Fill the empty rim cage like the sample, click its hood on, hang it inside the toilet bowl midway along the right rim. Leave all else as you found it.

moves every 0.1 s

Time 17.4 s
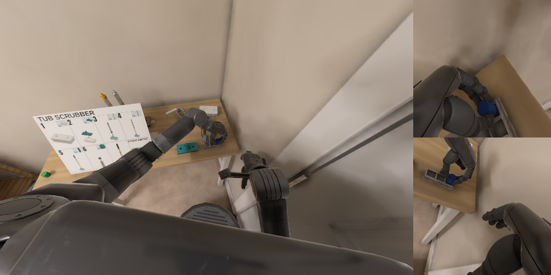C556 R533628298500600500515500599096t515488623i521606624m504606625r487607622l472604602e550628217 L512655353500600500402500480018t515470624i524438626m506437625r490458556l478458551e433609296 E509555

L500509500
L500506500
hold
hold
L500500500
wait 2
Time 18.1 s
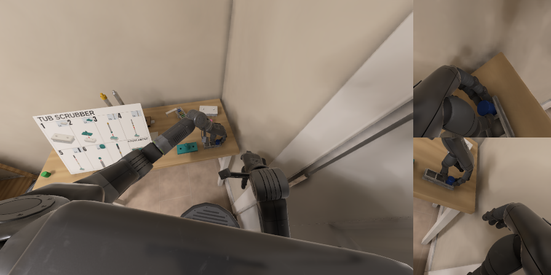C556 R533628298500600500515500599096t515488623i521606624m504606625r487607622l472604602e550628217 L512657353500600500402500480017t515470624i524439626m506437625r490458556l478458551e434610295 E509555

E507498
E526493
E556486
E588478
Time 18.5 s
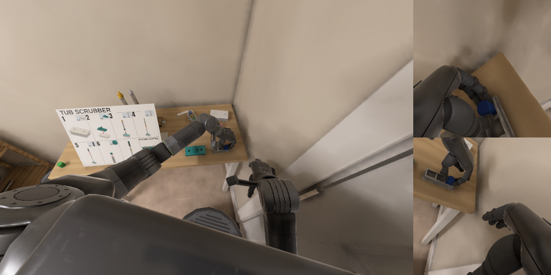C554 R539628294500600500525500597096t515488623i521606624m504606625r487607622l472604602e549629212 L523658350500600500401500489017t515470624i524439626m506437625r490458556l478458551e440610301 E515554

E617470
E638464
E650461
E652461
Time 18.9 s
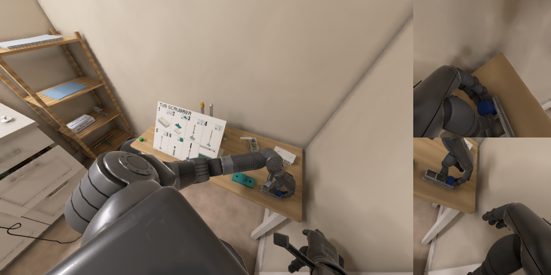C545 R569632254500600500578500563096t515488623i521606624m504606625r487607622l472604602e528632182 L590661308500600500414500551018t515470624i524439626m506437625r490458556l478458551e494614318 E551544

E643464
E623469
E594476
E560485
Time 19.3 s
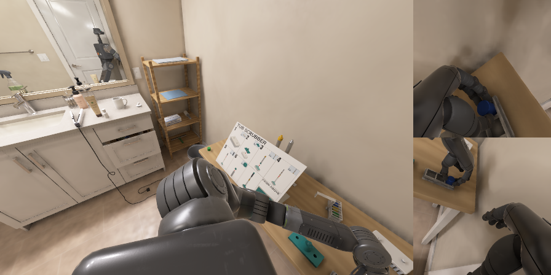C537 R573635213500600500599500516096t515488623i521606624m504606625r487607622l472604602e501635171 L618664250500600500450500587018t515470624i524439626m506437625r490458556l478458551e539617306 E581537

hold
hold
hold
Lt501485496i498510497r500499499
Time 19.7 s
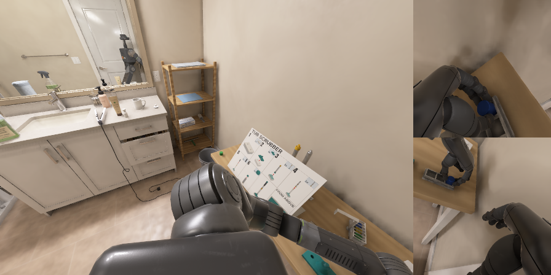C536 R572635208500600500600500510096t515488623i521606624m504606625r487607622l472604602e497636171 L619665242500600500456500590018t515470624i524439626m506437625r490458556l478458551e544617303 E585536

hold
hold
hold
E490502
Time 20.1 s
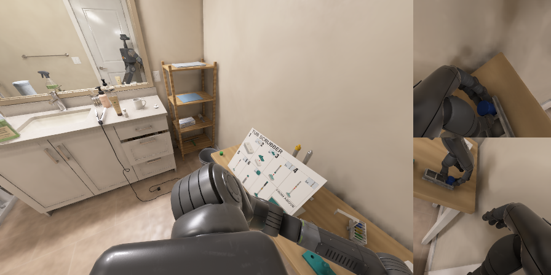C536 R572635208500600500600500510096t515488623i521606624m504606625r487607622l472604602e497636171 L619665242500600500456500590018t514471624i523439626m506437625r490457556l478458551e544617303 E585536

E468507
E437514
E405521
E377527
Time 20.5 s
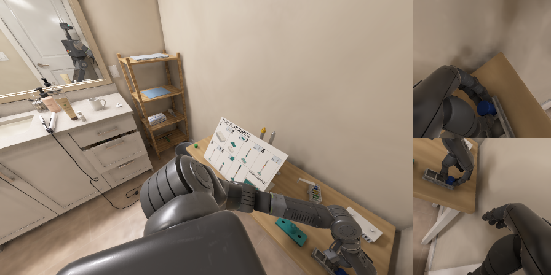C540 R574634230500600500593500537096t515488623i521606624m504606625r487607622l472604602e513634174 L609663276500600500433500574018t514471624i523439626m506437625r490457556l478458551e521616314 E569539

E358532
E350534
E353533
E367530
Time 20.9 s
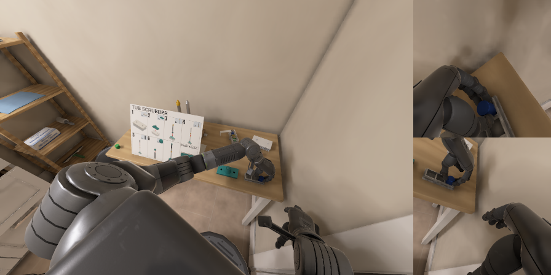C547 R560631272500600500559500581096t515488623i521606624m504606625r487607622l472604602e539631192 L565660330500600500404500526018t514471624i523439626m506437625r490457556l478458551e470613315 E536547

E390525
E421518
hold
hold
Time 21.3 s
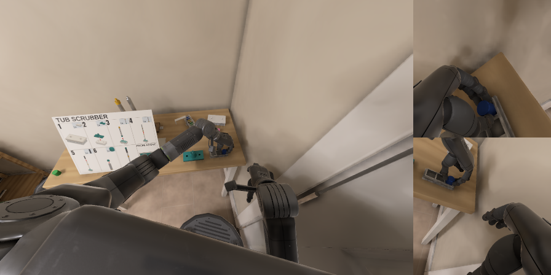C553 R537629295500600500522500598096t515488623i521606624m504606625r487607622l472604602e549629213 L519658350500600500401500486018t514471624i523439626m506437625r490457556l478458551e438611298 E513552

hold
hold
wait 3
Lt502490498i499507498m500503499
Lt500498500i500502500m500501500
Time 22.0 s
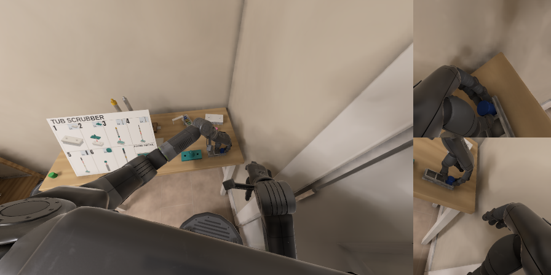C553 R536629296500600500520500598096t515488623i521606624m504606625r487607622l472604602e550629214 L518658351500600500401500485018t514471625i523439626m506437625r490457556l478458551e437611298 E512552

Lt500501500i500499500m500499500
Lt500501500i500498500m500498500
Lt500501500i500497500m500498500
Lt500502500i500497500m500497500
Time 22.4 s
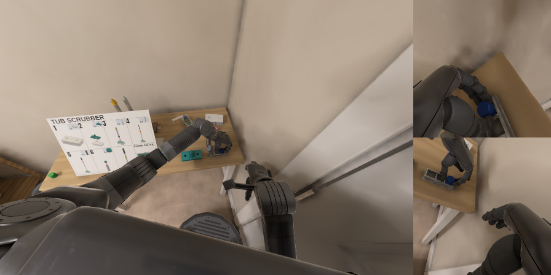C553 R536629296500600500520500598096t515488623i521606624m504606625r487607622l472604602e550629214 L518658351500600500401500485021t514473625i523438626m506436625r490457556l478458551e437611298 E512552

Lt501504499i500491500m500495500r500501502l500501501
Lt501503500i500491500m500496500r500504503l501503503
Lt501501500i500495500r500502506l501502505
Li500500499r500501504l500501503
